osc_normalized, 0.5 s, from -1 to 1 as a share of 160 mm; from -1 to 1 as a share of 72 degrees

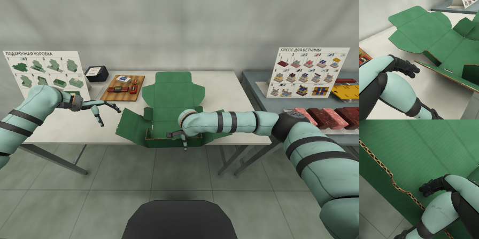R 425 -23 830, -32 -2 -95, 94 5 -33, 81, tips 13 -7 103, 18 89 104, 4 88 105. L 497 314 929, -30 -48 -82, -89 45 6, 81, tips 12 9 104, 18 -87 105, 3 -88 105. Base. Head 0 43. Camera 146 2 1347, 63 0 -78, 0 -100 0

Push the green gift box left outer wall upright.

[0.000, 0.000, 0.000, 0.000, 0.000, 0.000, -1.00, 0.000, 0.000, 0.000, 0.000, 0.000, 0.000, -0.001, 0.009, 0.001, 0.285, -0.266, -0.474, -0.289, 0.212, 0.419, -1.00, 0.006, 0.002, 0.002, 0.001, 0.003, 0.008, 0.000, 0.001, 0.001, 0.000, 0.000, 0.000, 0.000, 0.000]
